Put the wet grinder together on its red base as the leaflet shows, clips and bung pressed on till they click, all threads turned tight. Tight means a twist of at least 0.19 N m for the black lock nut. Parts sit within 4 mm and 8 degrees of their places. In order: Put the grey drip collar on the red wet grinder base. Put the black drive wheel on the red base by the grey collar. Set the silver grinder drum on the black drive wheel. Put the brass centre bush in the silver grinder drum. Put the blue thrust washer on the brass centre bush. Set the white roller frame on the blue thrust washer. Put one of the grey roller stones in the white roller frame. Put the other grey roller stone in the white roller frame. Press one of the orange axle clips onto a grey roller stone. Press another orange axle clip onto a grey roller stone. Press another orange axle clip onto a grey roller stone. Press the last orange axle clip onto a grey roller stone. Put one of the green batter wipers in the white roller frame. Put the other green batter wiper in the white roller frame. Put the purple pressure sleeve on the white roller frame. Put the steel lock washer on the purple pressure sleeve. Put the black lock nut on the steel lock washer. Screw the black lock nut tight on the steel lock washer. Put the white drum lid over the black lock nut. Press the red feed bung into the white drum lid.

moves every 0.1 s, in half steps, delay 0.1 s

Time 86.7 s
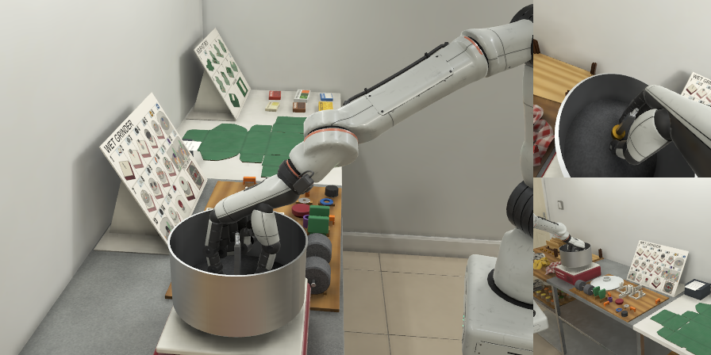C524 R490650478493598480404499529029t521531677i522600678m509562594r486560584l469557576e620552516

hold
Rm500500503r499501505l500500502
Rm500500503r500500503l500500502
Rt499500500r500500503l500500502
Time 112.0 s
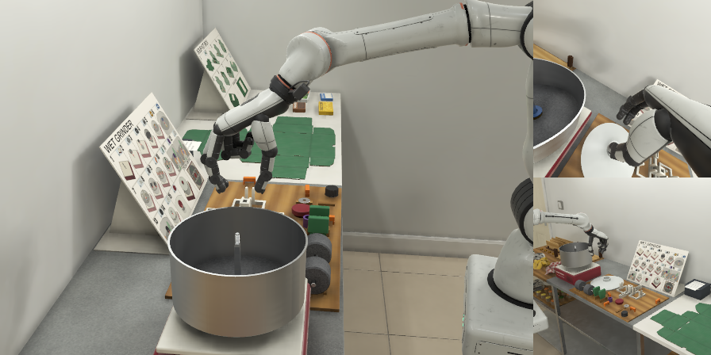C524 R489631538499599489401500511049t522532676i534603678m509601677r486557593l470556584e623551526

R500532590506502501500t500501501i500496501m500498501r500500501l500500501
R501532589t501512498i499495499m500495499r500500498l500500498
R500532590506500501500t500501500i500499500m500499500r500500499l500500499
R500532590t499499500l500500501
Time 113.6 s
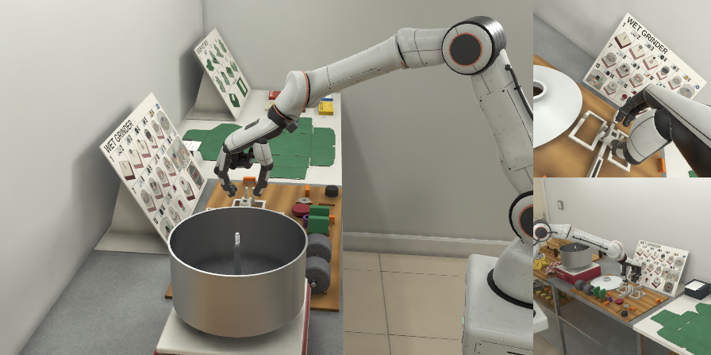C524 R489667604499600500401499512042t521535676i533598678m509598678r486557594l469556585e602563549

R501498498
hold
R501500498
R501508498
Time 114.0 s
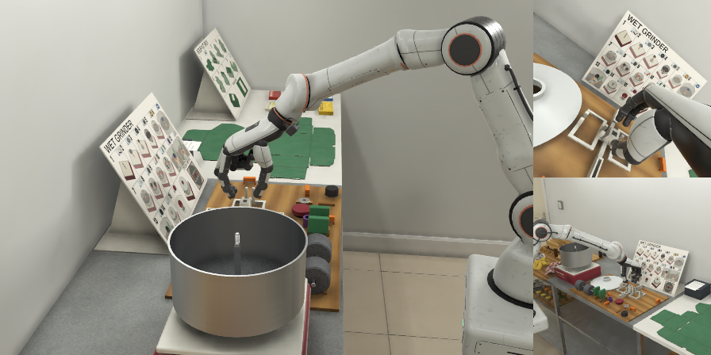C524 R489668603499600500401498512042t521535676i533598678m509598678r486557594l469556585e602563549

R503518499
R503526499
R503528499
R501522498
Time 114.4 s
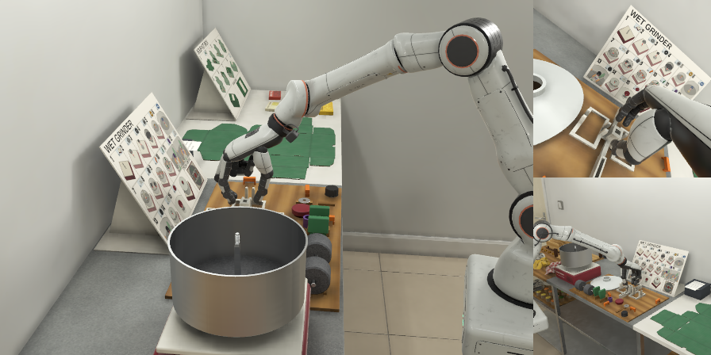C524 R489673603499600500401499512042t521535676i533598678m509598678r486557594l469556585e600564550

R501514498502500501500
hold
R502500501
R502498501500500500500
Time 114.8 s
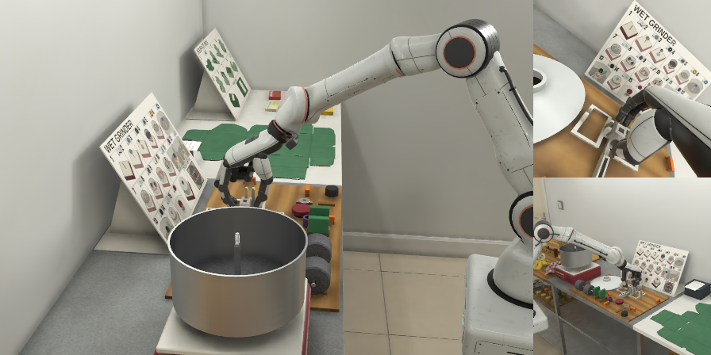C524 R489675603498600501401498512042t521535676i533598678m509598678r486557594l469556585e600565550

hold
Rt500502500i500497500m500498500
Rt500504500i500495500m500496500
Rt500504500i500494500m500496500
Rt500504500i500494500m500496500
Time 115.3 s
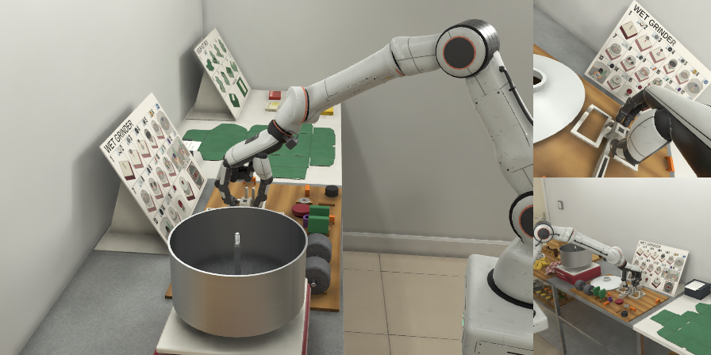C524 R489675603499600501401499512036t521538676i533595678m509595678r486557594l469556585e600565551

Rt500503500i500494500m500496500
Rt500503500i500494500m500496500
Rt500503500i500494499m500496500
Rt500503500i500499499m500496500
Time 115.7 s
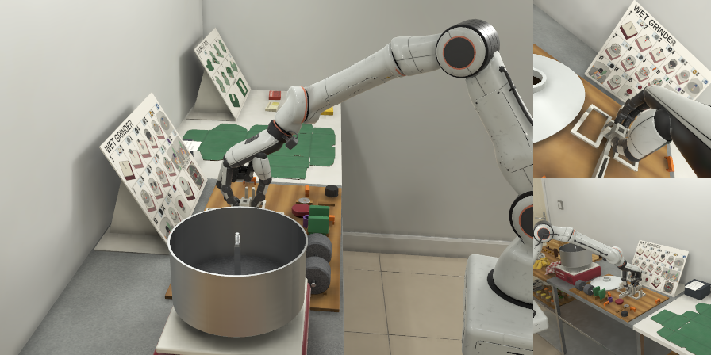C524 R489675603499600501401499512026t521542676i534587678m509590678r486557594l469556585e600565550

Rt500504500i500501500m500495500
Rt500499500m500495500
Rt500501500m499500500
Rt500506498i500498499m500498498r500500499l501500499
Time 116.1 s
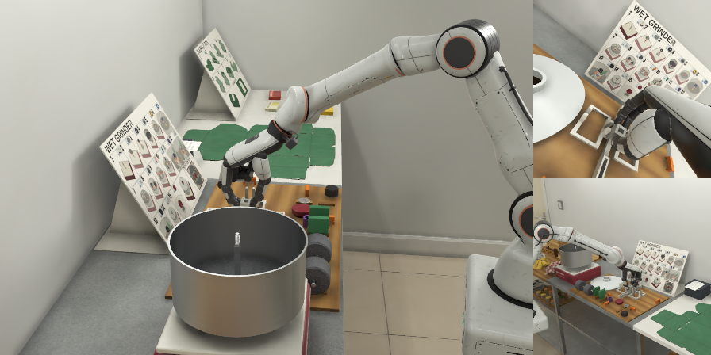C524 R489675603499600501401499512023t521542677i534587678m509586678r486557594l469556585e600565550

Rt501513497i499495498m500496498r500500496l501501496
Rt501515496i499494498m500494497
Rr500500496l501501496
Ri499494499m499493498r500500496l501501497
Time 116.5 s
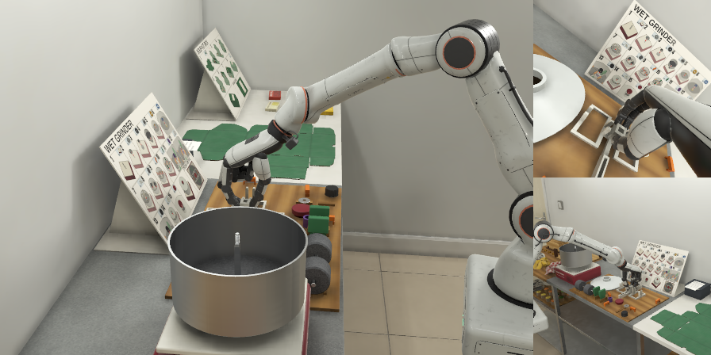C524 R489675603499600501401499512020t522546676i533586677m509586677r486557590l470557581e600565551

Rr500500496l501501497
Rr500501496l500501497
Ri499494498r500501496l500501497
hold
